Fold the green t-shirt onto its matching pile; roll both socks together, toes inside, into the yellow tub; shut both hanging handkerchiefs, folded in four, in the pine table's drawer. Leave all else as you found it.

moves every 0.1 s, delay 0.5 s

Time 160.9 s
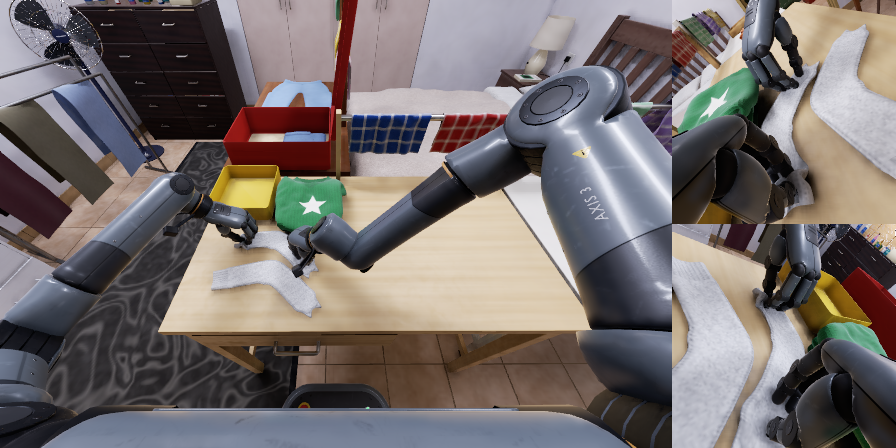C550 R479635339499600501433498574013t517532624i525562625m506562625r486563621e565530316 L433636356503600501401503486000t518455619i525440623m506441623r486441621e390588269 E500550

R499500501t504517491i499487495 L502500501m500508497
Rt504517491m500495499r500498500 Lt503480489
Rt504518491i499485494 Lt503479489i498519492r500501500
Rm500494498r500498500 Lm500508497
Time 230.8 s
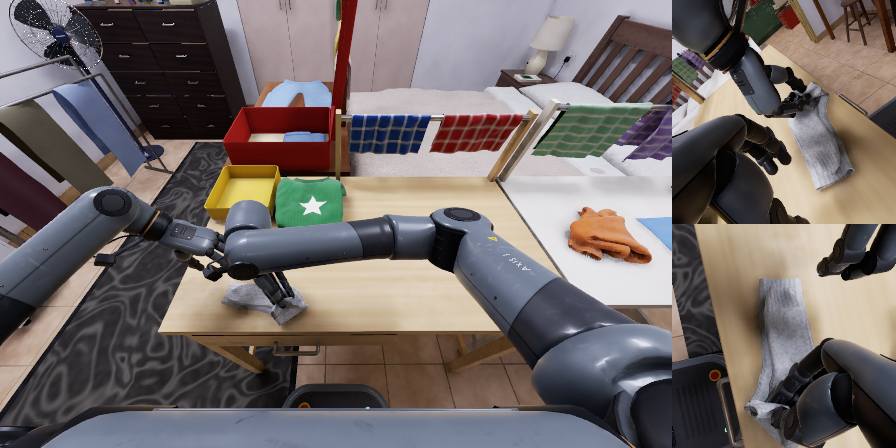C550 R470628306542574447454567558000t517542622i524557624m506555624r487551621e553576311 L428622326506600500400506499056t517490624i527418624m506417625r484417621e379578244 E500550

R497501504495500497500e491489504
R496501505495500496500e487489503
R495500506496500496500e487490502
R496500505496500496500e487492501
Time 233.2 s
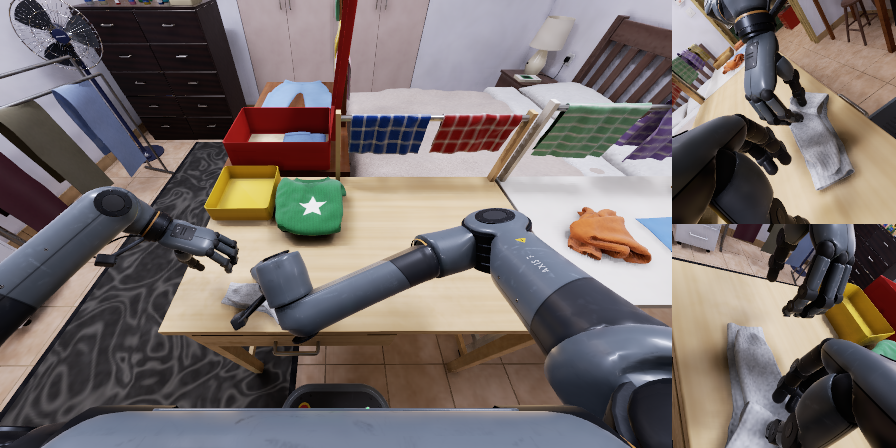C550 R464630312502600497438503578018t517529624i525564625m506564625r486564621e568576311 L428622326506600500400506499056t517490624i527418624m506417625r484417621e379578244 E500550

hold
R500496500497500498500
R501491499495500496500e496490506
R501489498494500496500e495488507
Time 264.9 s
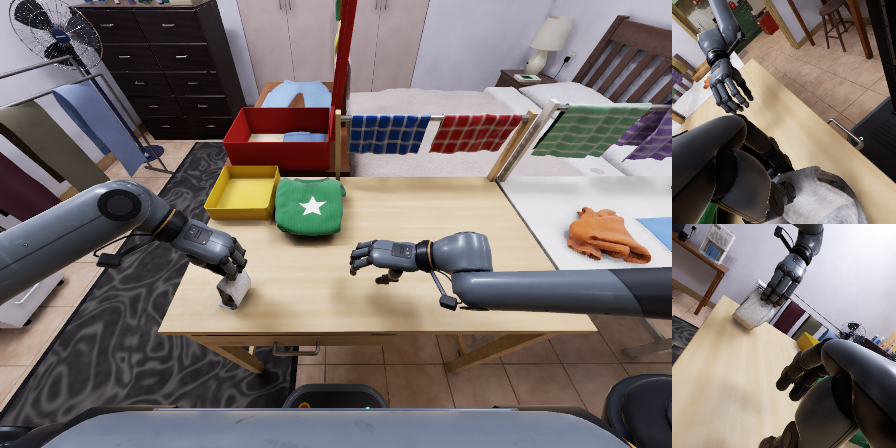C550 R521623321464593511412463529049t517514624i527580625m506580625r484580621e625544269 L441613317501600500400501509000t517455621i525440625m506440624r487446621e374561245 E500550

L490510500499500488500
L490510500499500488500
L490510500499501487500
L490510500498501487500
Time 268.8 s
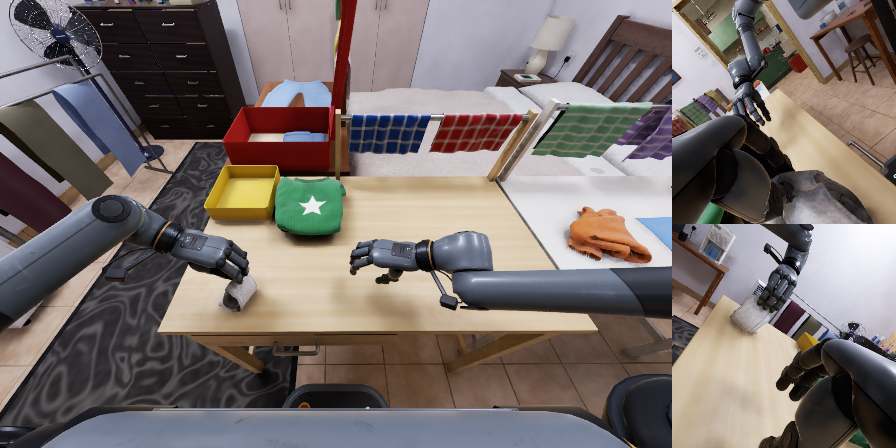C550 R521622321464593511412463529049t517514624i527580625m506580625r484580621e625543269 L445618316526597497404526509000t517455620i525440625m506440625r487447621e376571242 E500550

L516516497501500508500
L515515498502500508500
L514514498502500507500
L511511498501500507500
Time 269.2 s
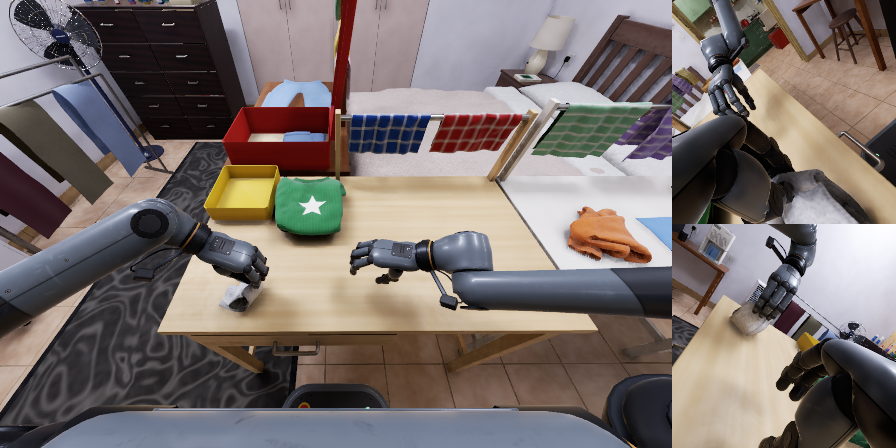C550 R521622321464593511412463529049t517514624i527580625m506580625r484580621e625543269 L454621315508600499401508509000t517455620i525440625m506440625r487447621e376568248 E500550

L507507499501500508500
L503503500t503484493i499516494m500509496r500499500e502500508
L500501500t501500500i500506498m500503498r500495500
L498499500500500500500t500512503i500498500m500498500r499492499
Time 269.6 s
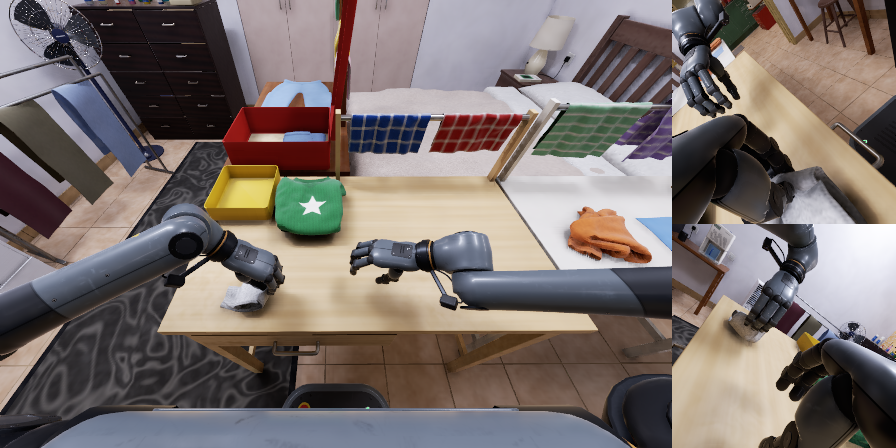C550 R521622321464593511412463529049t517514624i527580625m506580625r484580621e625543269 L460628314496600500401496509000t517455620i525440625m506440625r487447621e378572255 E500550

Lt500512503i500499500m500499500r499494500
L497498500t500517502i501492500m500493500r499491500
L497498500t500506501i500498500m500498500r500498500
L497498500t500506500i501494500m500494500r499494500
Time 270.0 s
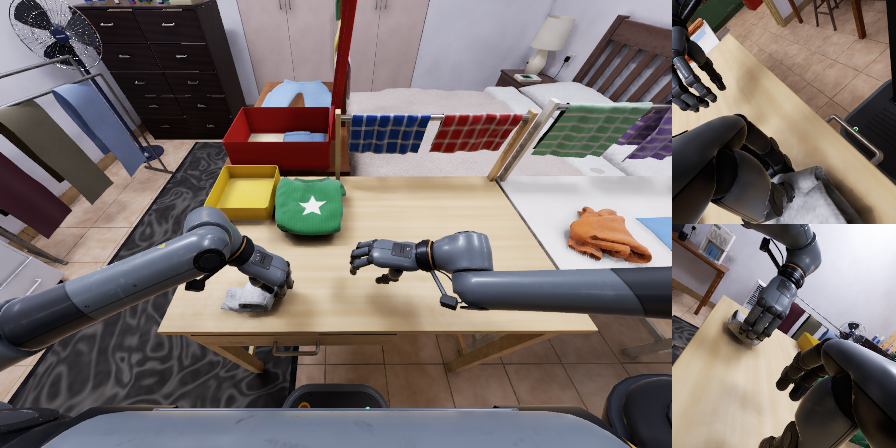C550 R521622321464593511412463529049t517514624i527580625m506580625r484580621e625543269 L463631314486599501401486509000t516455620i525440625m506440625r487446621e380575259 E500550

L496497500t500501500i500498500m500498500r500498500
L494492500500500497500t500506500i501494500m500494500r499493500
L491487500499500495500t500502500i500499500m500499500r500498500
L489482500499500494500t500504500i500496500m500496500r500496500
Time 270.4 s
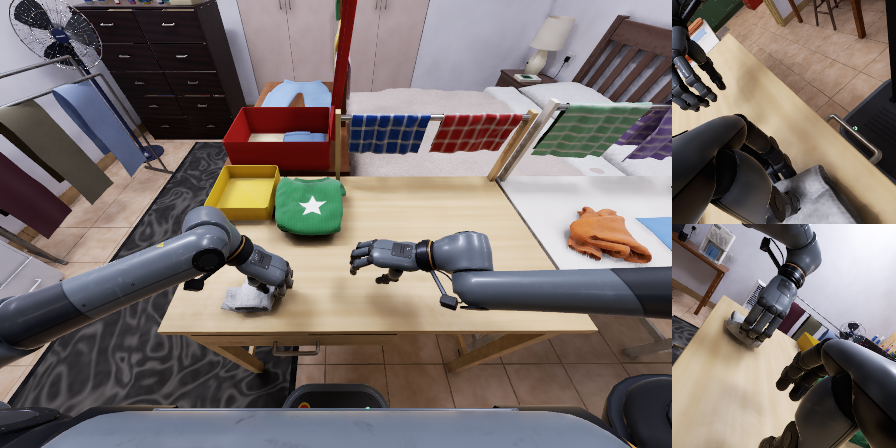C550 R521622321464593511412463529049t517514624i527580625m506580625r484580621e625543269 L463631314486599501401486509014t517468624i525438625m506438625r486438621e380574259 E500550

L488480501499500494500t500501500i500498500m500499500r500499500
L490482501499500494500t500503500i500496500m500497500r500497500
L491487501499500494500m500498500
L487495501499499496500r500498500
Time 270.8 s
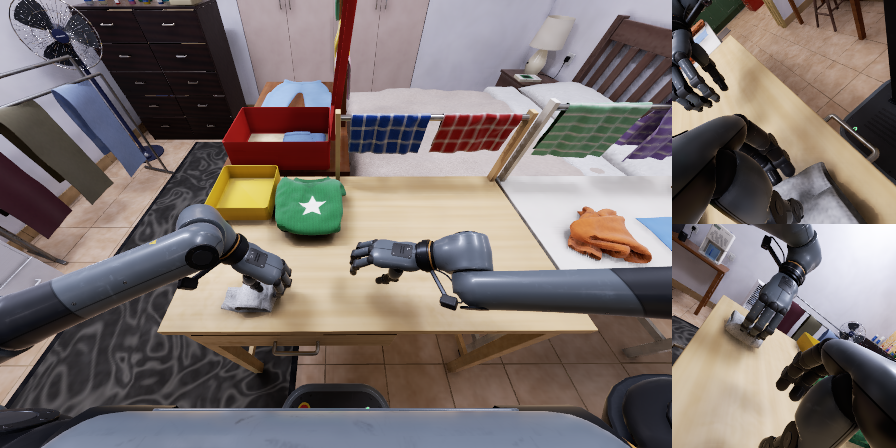C550 R521622321464593511412463529049t517514624i527580625m506580625r484580621e625543269 L461629314488599502401488509025t516474624i525433625m506432625r486433621e379572258 E500550

L481502501500498497500
L474506500500498498500
L468508500499499498500
L467508501500499498500
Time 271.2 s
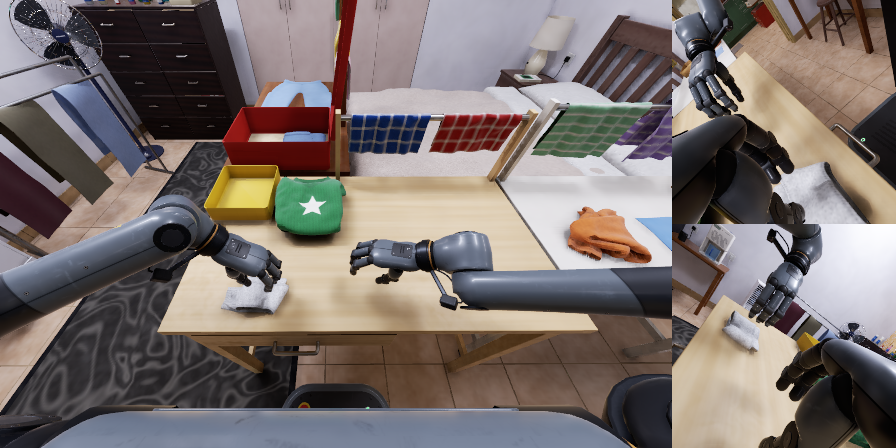C550 R521622321464593511412463529049t517514624i527580625m506580625r484580621e625543269 L456620314497600501400497509031t516477624i526429625m506429625r485429621e376565253 E500550

L468507501500498498500
L471506500499498498500
L478505500
L488503500500499500500
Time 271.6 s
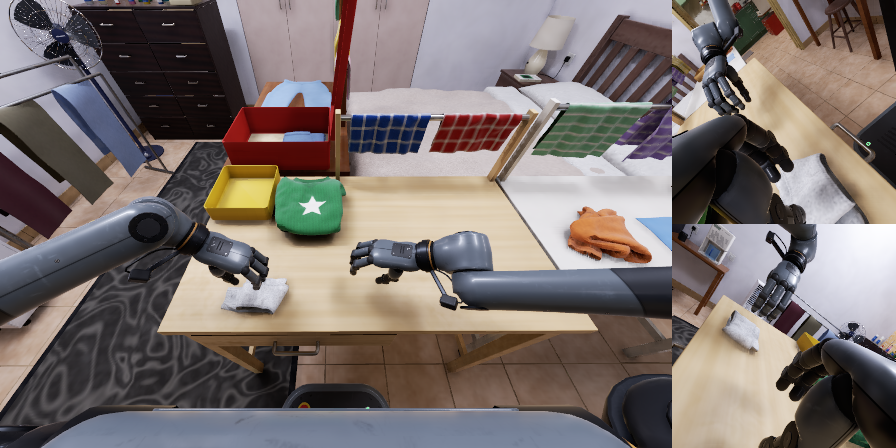C550 R521622321464593511412463529049t517514624i527580625m506580625r484580621e625543269 L449620314503600500400503507034t516478624i526427625m506428625r485427621e374561247 E500550

L496501500500499500500
hold
hold
R496500499501502501500i500499500m500499500r500499500
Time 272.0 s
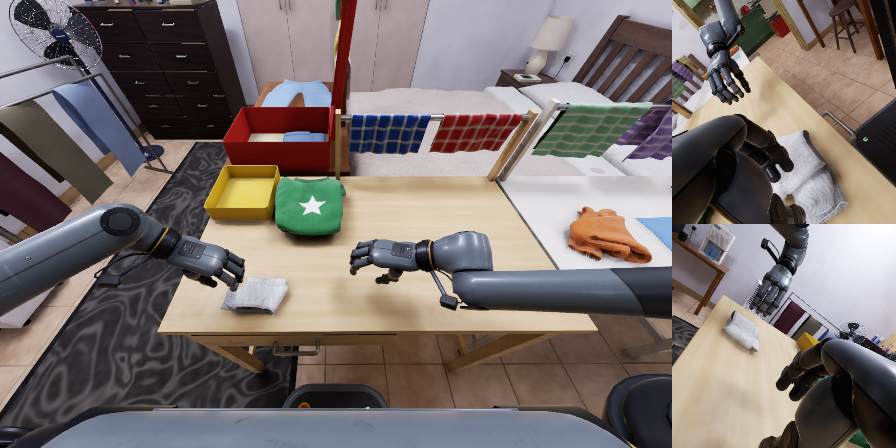C550 R521622321464593511412463529049t517514624i527580625m506580625r484580621e625543269 L435623315507600500400507505035t516478624i526427625m506428625r485427621e374559240 E500550

R495500498501505502500
R496500498501506502500
R495499499502507502500t500502500i500498500m500499500r500499500
R489499498502509503500t500504500
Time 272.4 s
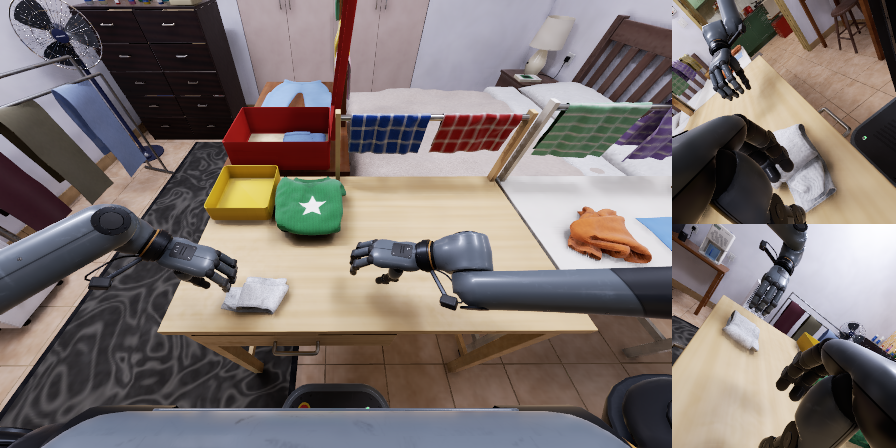C550 R521622321464593511412463529049t517514624i527580625m506580625r484580621e625543269 L432624315507600500400507504035t516478624i526427625m506428625r485427621e374560238 E500550

R482498496503511504500t500501500i500499500m500499500r500498500
R477497496504513505500t500502500i500498500m500498500
R473497496504514505500t500501500i500499500 L500500500
R469497494503514504500t500503500i500498500r500498500
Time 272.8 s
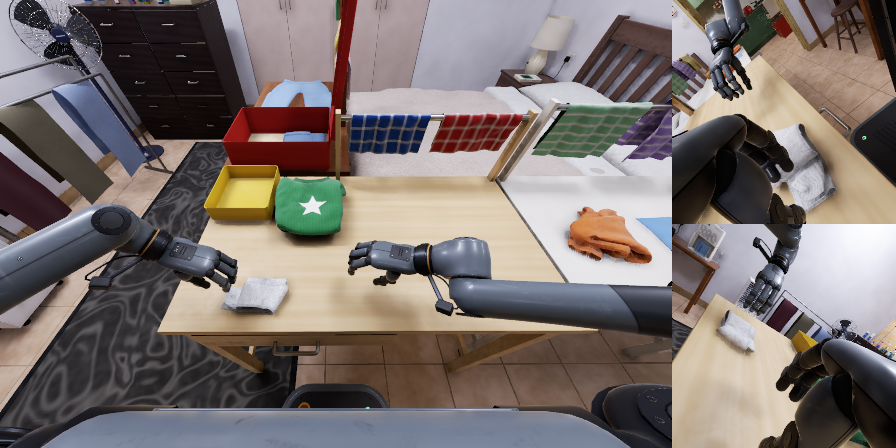C550 R520622320463592514414461534048t517514624i526579625m506579625r485579621e627552264 L432624315507600500400507504035t516478624i526427625m506428625r485427621e374560239 E500550

R467497494503514504500t501500500i500499500m500499500
R468498493504514505500t500503500i500498500m500498500
R470498493504513505500t500499500i500499500m500499500r500499500
R472499492504513504500t500503500i500498500m500499500r500498500
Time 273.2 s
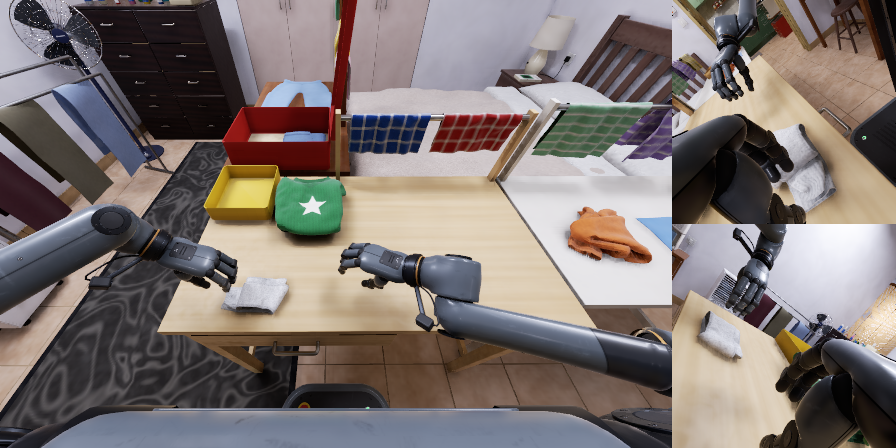C550 R513621320461589523423455545045t517516624i526577625m506578625r485578621e625575252 L432624315507600500400507504035t516478624i526427625m506428625r485427621e374560239 E500550

R473502491505514503500t501510498i500495499m500497499r500497500
R472504489506514503500t500503500i500498500m500498500
R471505487506513503500t500505499i500496499m500497499r500497500
R474505488506513503500t499497501i500501501m500500501
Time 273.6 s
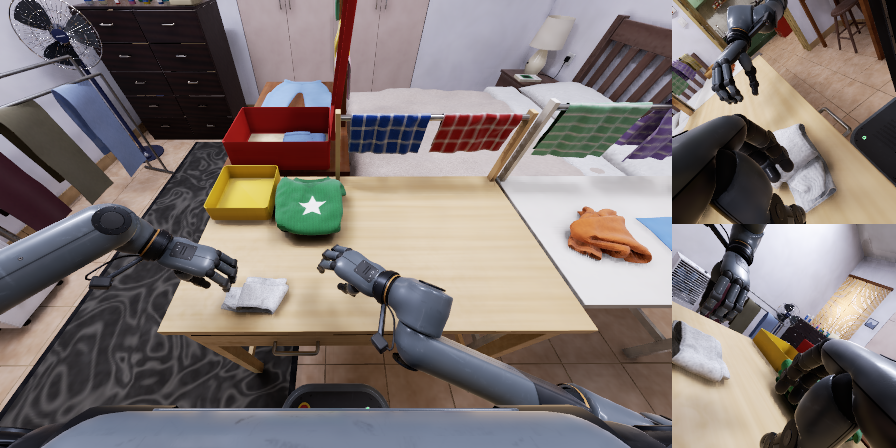C550 R500620318462585536438448558041t517518624i526576625m506576625r485576621e608603239 L432624315507600500400507504035t516478624i526427625m506428625r485427621e374560239 E500550

R477506489505514503500t500501500i500499500m500499500r500498500e448489457
R481506491505514503500t501509498i500495499m500497499e469492479
R486505493506513503500t500501500i500498500m500497500e490500500
R493503496504509502500t500506499i500497500m500498500e500504508
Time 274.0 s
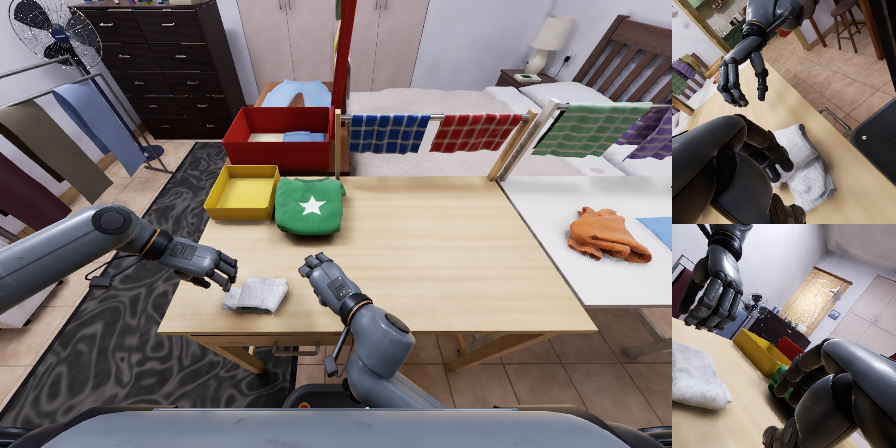C550 R488621315466580549454441566031t517524623i526572624m506573624r485573621e582616219 L432624315507600500400507504035t516478624i526427625m506428625r485427621e374560239 E500550

R498500499502503501500t499495502i500502501m500500501e502503505
Rt500496501
Rt500495501
R500500500
